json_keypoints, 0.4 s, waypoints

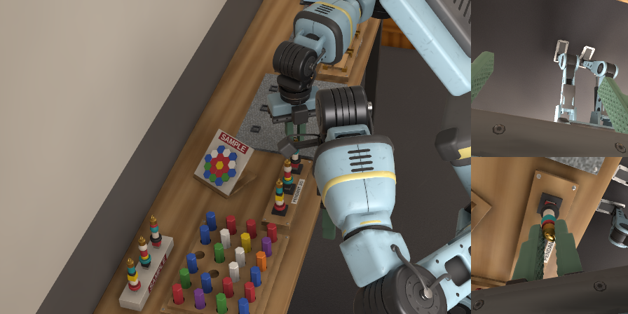R 517 -57 922, 0 1 -100, -86 -51 0, 13. L 355 293 1093, 0 0 -100, 0 -100 0, 110. Base. Camera 187 1230 2040, 26 -71 -66, -95 -30 -5
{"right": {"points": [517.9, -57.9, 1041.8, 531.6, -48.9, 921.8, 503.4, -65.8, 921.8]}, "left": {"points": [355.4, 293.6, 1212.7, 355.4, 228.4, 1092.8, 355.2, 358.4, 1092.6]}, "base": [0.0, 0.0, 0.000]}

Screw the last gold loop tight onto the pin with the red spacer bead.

{"right": {"points": [518.5, -57.8, 1041.9, 527.1, -60.8, 921.8, 508.3, -54.1, 922.0]}, "left": {"points": [355.4, 293.6, 1212.9, 355.5, 228.4, 1093.0, 355.3, 358.4, 1092.8]}, "base": [-0.2, 0.1, 0.000]}
